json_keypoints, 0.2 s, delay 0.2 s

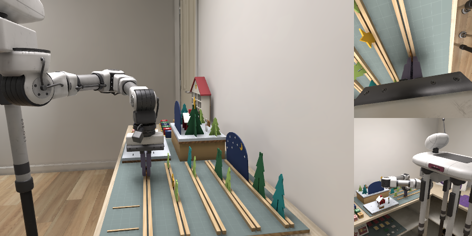R 572 -42 37, 0 0 -100, -100 1 0, 2. Base. Camera 571 -772 334, 13 98 -17, 99 -14 -1
{"arm": {"points": [571.8, -41.5, 157.2, 583.1, -41.8, 37.2, 560.6, -41.6, 37.2]}, "base": [0.0, 0.0, 0.000]}

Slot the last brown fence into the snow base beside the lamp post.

{"arm": {"points": [568.1, -26.7, 192.9, 578.3, -27.1, 72.9, 557.8, -26.9, 72.9]}}
